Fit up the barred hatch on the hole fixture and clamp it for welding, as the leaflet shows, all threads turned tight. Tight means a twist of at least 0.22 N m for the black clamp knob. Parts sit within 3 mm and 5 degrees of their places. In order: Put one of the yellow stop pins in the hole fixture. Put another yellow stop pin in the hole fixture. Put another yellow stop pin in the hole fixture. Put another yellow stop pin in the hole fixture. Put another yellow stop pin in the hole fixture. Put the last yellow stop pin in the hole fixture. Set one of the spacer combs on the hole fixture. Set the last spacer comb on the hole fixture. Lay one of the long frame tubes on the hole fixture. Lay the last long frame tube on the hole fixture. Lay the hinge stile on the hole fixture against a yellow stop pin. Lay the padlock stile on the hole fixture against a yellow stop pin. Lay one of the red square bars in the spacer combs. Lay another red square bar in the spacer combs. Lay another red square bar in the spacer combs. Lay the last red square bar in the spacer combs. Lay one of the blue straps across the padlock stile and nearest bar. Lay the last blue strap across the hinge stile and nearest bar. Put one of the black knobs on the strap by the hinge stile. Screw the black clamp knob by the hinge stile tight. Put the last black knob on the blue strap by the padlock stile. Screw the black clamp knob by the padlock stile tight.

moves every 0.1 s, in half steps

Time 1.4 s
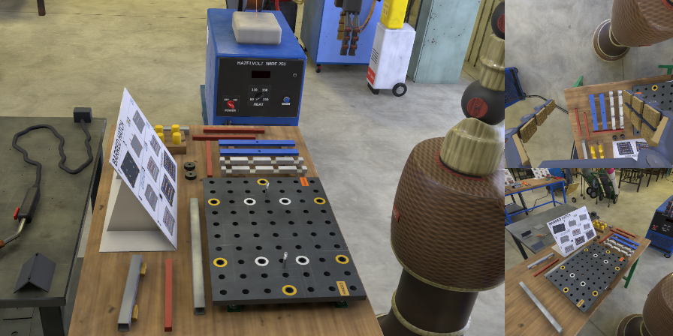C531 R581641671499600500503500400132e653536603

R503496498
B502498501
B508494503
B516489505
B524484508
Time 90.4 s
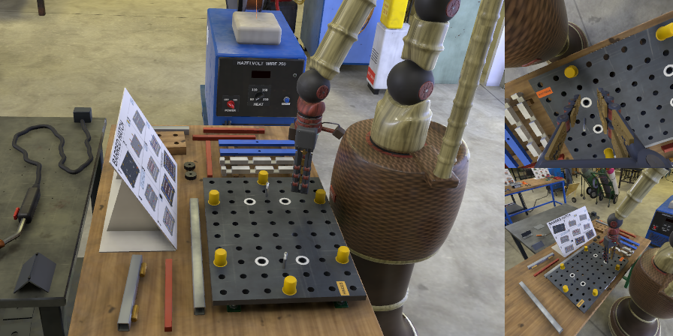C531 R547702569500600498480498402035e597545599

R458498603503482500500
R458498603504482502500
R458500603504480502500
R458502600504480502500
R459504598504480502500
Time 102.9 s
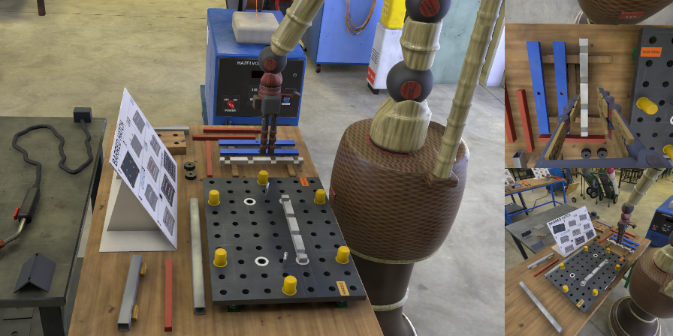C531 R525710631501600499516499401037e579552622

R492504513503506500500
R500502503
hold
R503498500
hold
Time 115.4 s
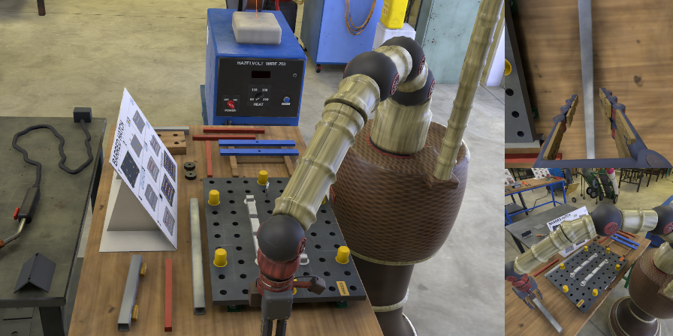C531 R526722440500600501513501401046e572605524

R502536503
R502520503
R502508503
R501500502
hold
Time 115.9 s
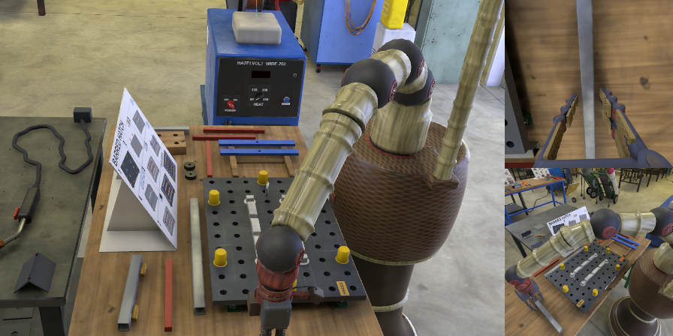C531 R526727440500600500513500401046e572609523

hold
R502496503500500500460
R502496503500500500460e496510491
R502496503500500500460e494514492
Re495516493
hold
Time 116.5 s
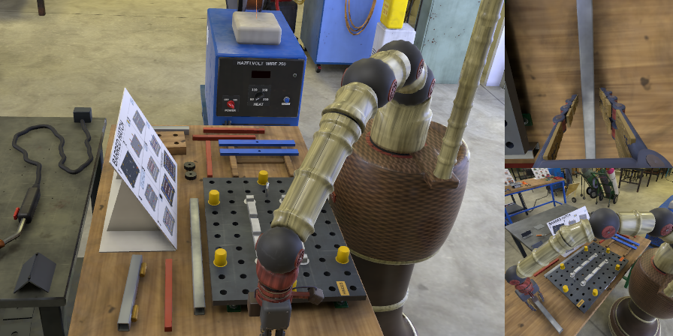C531 R526727440500600501513501401044e572608523

R502494503500500500460
R502494503500500500462
hold
hold
hold
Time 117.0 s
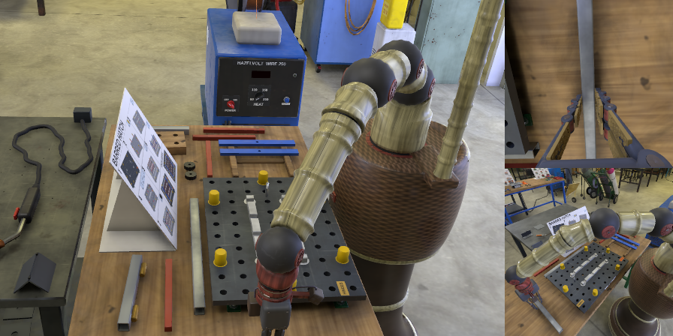C531 R526727440500600501513501401025e572608523

hold
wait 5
R502492503
hold
hold
R502488503
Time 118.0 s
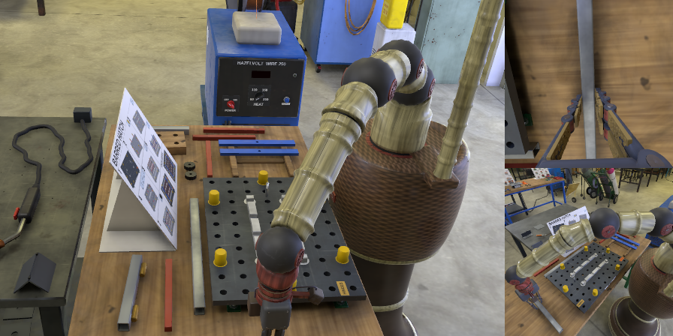C531 R526727440500600501513501401025e572608523

R502480503
R502456503
R503434508498502501500
R508408521498510501500
R515400538500516500500
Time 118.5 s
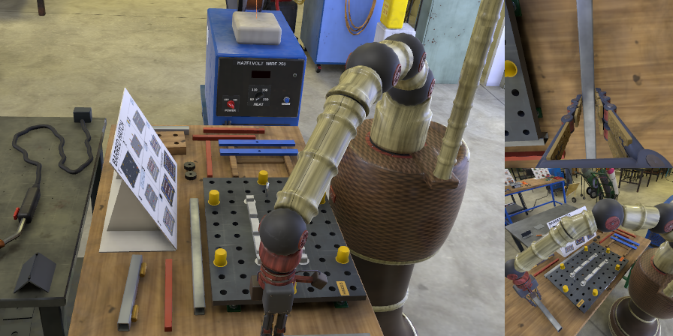C531 R527716442499600500510500400025e573598526

R523410560502524499500
R530434577502532499500
R530454584502536499500
R531468586502536499500
R531482586502536499500
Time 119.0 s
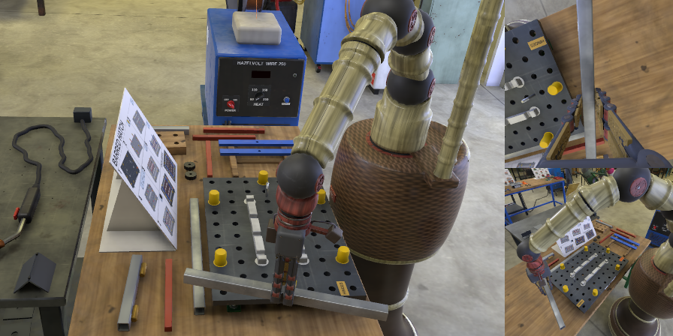C531 R534700461499600499480499402025e580575541

R533488585502536499500
R533490585502536499500
R532492587502536499500
R532494587502536499500
R531492586502536499500
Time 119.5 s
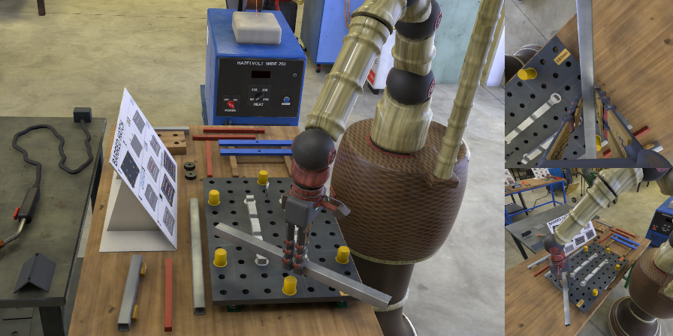C531 R542700484500600500447499415025e585562554

R533492585502534499500
R533494585500534500500
R531494586500536500500
R531492586502536499500
R533492585502536499500
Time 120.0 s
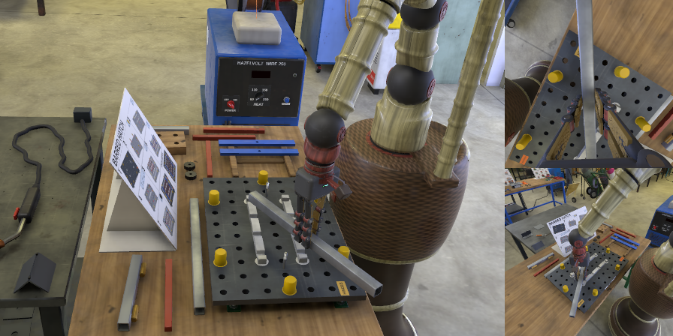C531 R550699507500600499421499439025e591553568

R533494585503536500500
R533496585503536500500
R533498585502534499500
R530500584500534500500
R529500580500534500500
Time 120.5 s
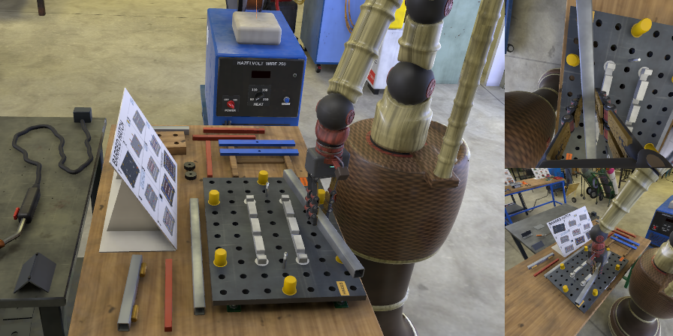C531 R558700530500600499404500470025e597547582

R527506569503528500500
R520510552503520500500
R511510526502510499500
R504506509502504499500
hold
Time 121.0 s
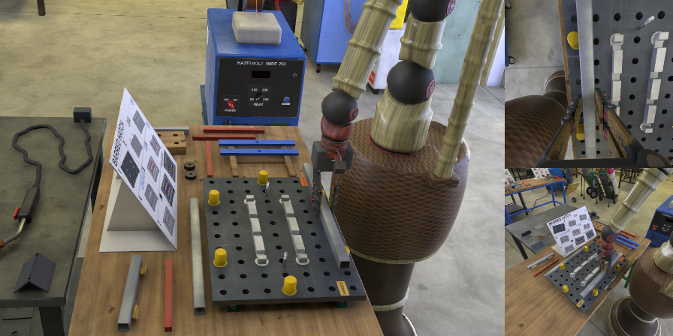C531 R562704541500600500401500487025e599547585

hold
hold
hold
hold
hold
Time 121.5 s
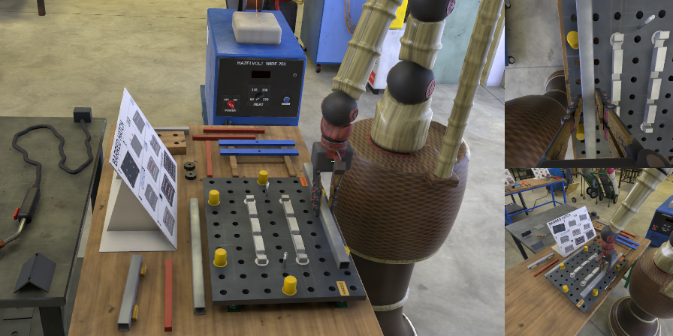C531 R562704541500600500401500487025e599547585

R501496502
R501496502
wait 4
R501494502
hold
hold
R502496503498500501500
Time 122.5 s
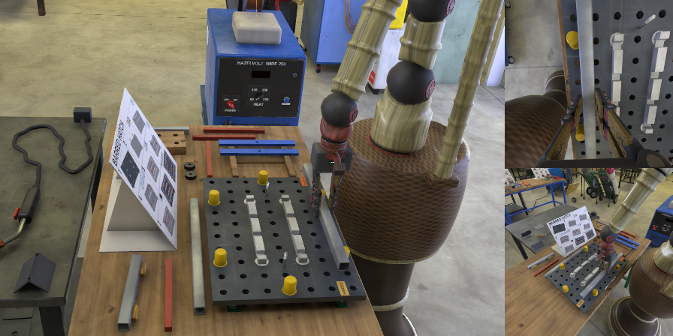C531 R562704541500600500401500487025e598547585

R501500504
R499508506
R499516506
R500524503
R501524502
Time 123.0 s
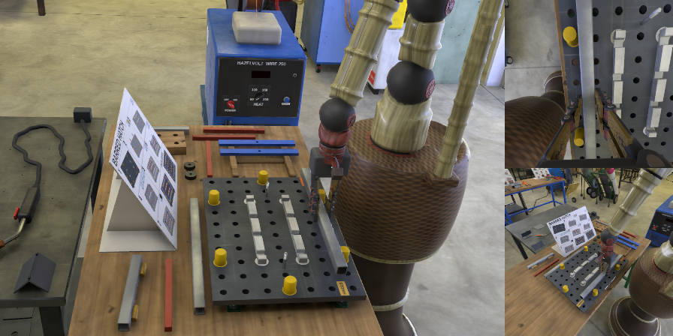C531 R561709542500600500401500487025e596549582

R504522502
R504520502
R505514504
R505508504
R505500504
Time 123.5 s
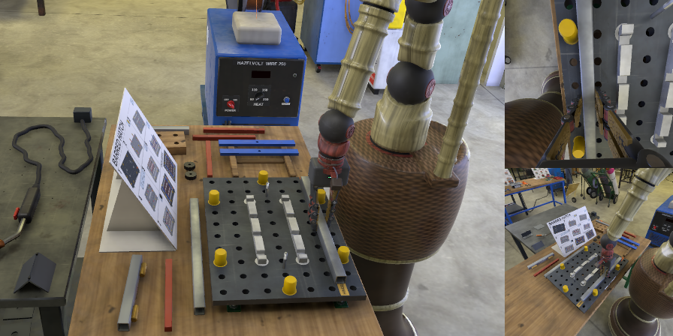C531 R562716542500600500401500487025e592553579

R505498504
hold
hold
R501498502500500500512
hold
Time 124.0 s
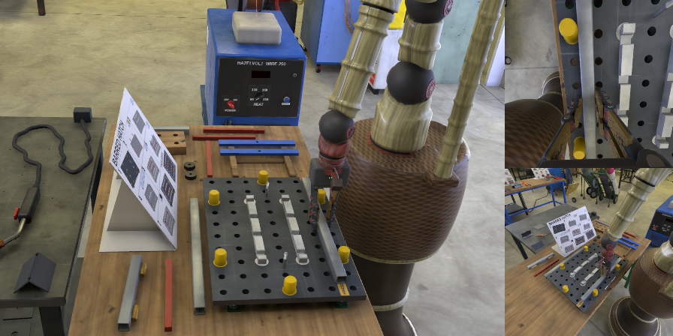C531 R562716542500600499401500487025e592553578

hold
hold
hold
hold
R502496503
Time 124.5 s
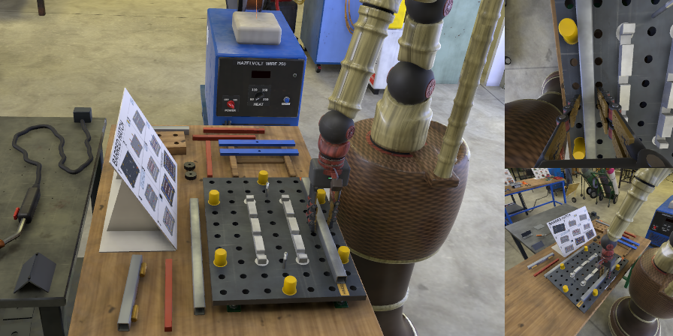C531 R562716542500600500401500487037e592553578

R502492503
R502480503
R501464502
R489460498500500497496
R467464491501500494500
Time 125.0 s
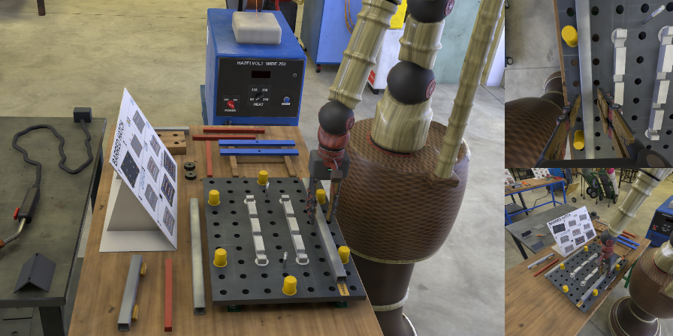C531 R560709541501600499401501487037e595550582

R440476481502500489500
R418488474503500483500
R406496474503500483500
R402498476502500486500
R405496479501500487500
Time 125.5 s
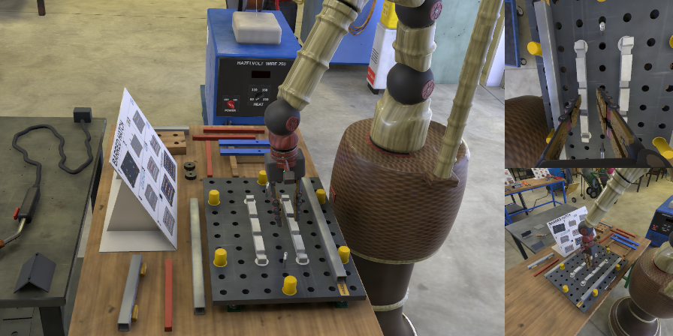C531 R536708534516599502402516487033e578556576

R405494479500500490500
R403496480500500490500
R402496479501500492500
R402498479501500492500
R400496480501500492500
